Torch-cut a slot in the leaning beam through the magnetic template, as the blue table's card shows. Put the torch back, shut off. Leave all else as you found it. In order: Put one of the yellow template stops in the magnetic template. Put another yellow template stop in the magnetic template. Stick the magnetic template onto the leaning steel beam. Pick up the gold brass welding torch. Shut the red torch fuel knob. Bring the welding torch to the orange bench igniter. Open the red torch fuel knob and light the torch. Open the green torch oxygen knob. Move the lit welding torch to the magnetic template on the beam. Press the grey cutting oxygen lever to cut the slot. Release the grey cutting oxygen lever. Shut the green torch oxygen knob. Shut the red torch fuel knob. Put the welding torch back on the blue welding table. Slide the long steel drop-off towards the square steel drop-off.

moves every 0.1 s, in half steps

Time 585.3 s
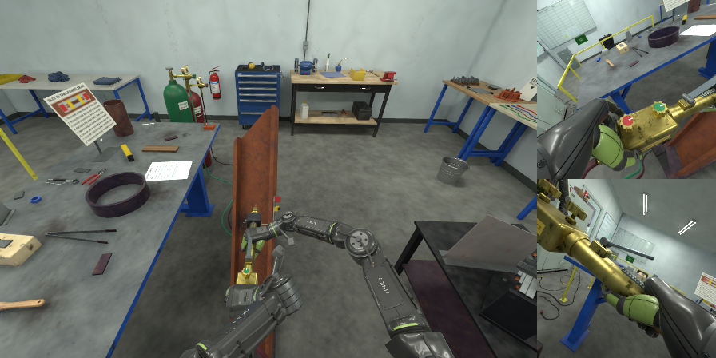C538 R475700380451581467416446491000t577558599i520534582m506528574r492525572l481526574e569647352 L481672326501596526600502492038t519488625i517414625m507455563r490457556l478458551e461610251

B510507501
B516513501
B523518501
B528522501
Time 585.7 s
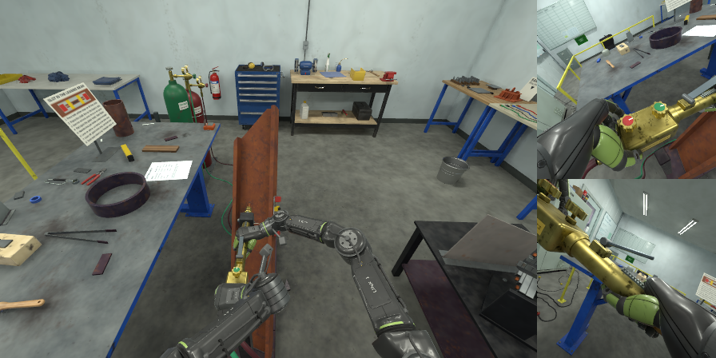C538 R465700381451581467416446491000t577558599i520534582m506528574r492525572l481526574e560648353 L471672327500596527600502492038t519488625i517414625m507455563r490457556l478458551e452610252

B534527502
B538531502
B543534501
B546536501
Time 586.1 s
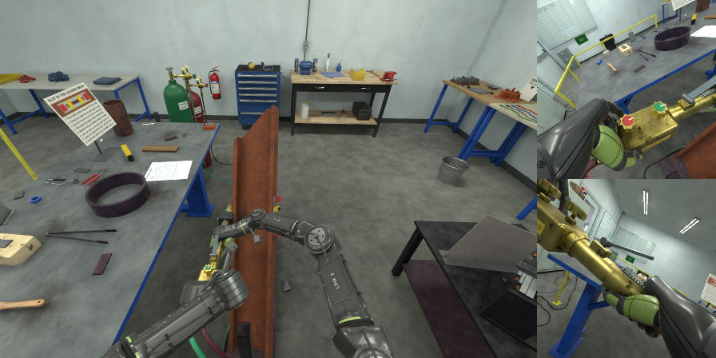C538 R442700383452581467416446491000t577558599i520534582m506528574r492525572l481526574e539648355 L448672329501596527600501493038t519488625i517414625m507455563r490457556l478458551e431610253

B550539502
B552541503
Lt492465491 B553542502
R505484509 B555543502
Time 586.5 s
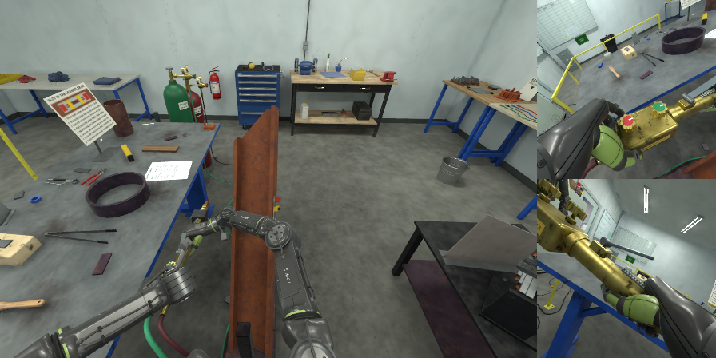C538 R412700385452581467416446490000t577558600i520534582m506528574r492525572l481526574e510648358 L418672332500596526600501493038t519488625i517414625m507455563r490457556l478458551e403610256

B555544502
B554543503
L502492490 B554543502
B552541502
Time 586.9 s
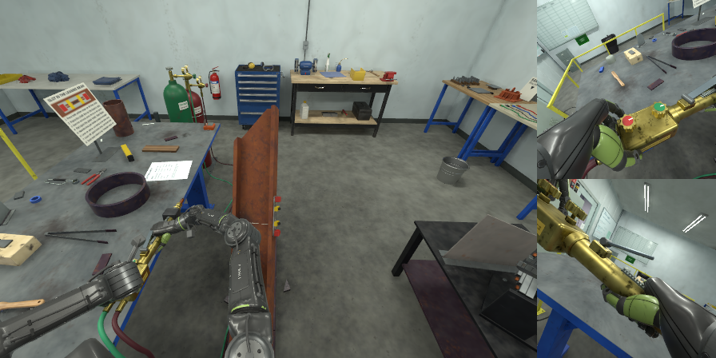C538 R381700388452581467416446489000t577558600i520534582m506528574r492525572l481526574e479647361 L387672334500596527600501494038t519488625i517413625m507455563r490457556l478458551e373610258

B549538502
B547536502
B542533502
B538531502
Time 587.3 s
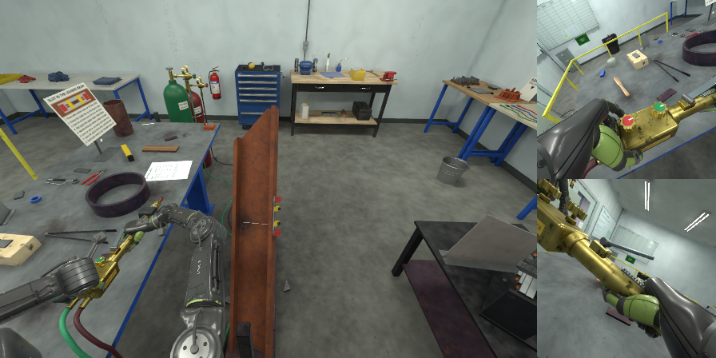C538 R358700389453581466416447489000t577558599i520534582m506528574r492525572l481526574e453647364 L364672336500596526600501495038t518488625i517413625m507455563r490457556l478458551e347610260

B533527501
B528522501
B522517501
B516513501
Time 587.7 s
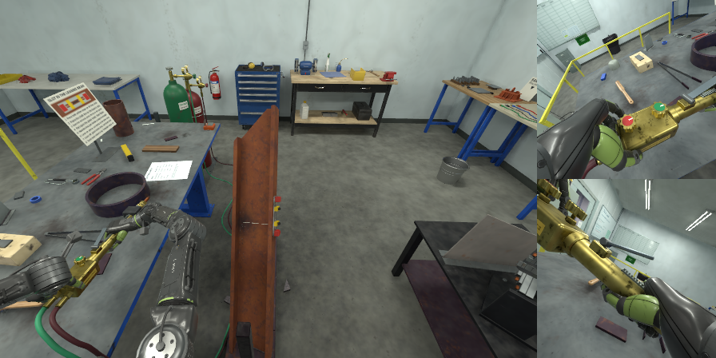C538 R340700390453581466416447488000t576558600i520534582m506528574r492525572l481526574e436647365 L347672337500596527600501495038t518488625i517413625m507455563r490457556l478458551e331610261

B510508500
hold
hold
hold
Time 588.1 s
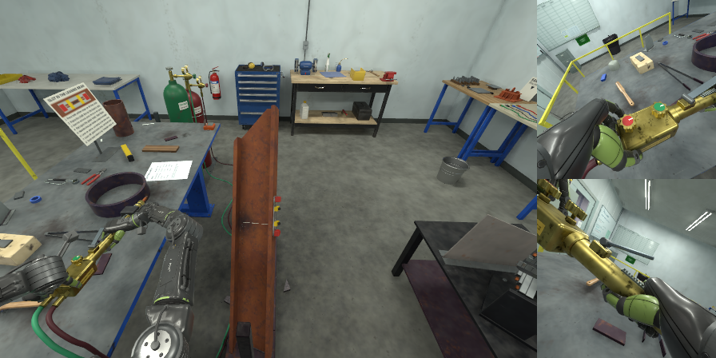C538 R338700390452581466416446488000t576558600i520534582m506528574r492525572l481526574e433647365 L346672337500596527600502495038t518488625i517413625m507455563r490457556l478458551e328610261

hold
hold
hold
hold
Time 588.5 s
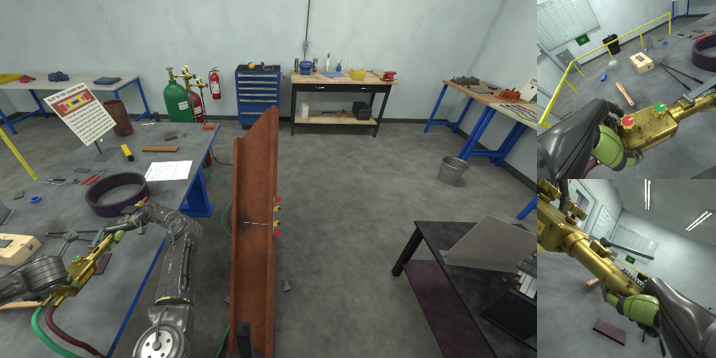C538 R338700390453581466416446488000t576558600i520534582m506528574r492525572l481526574e432647365 L345672337500596526600501495038t518488625i517413625m507455563r490457556l478458551e327610261

hold
hold
hold
R503486495490498500500 L501496494498502500500
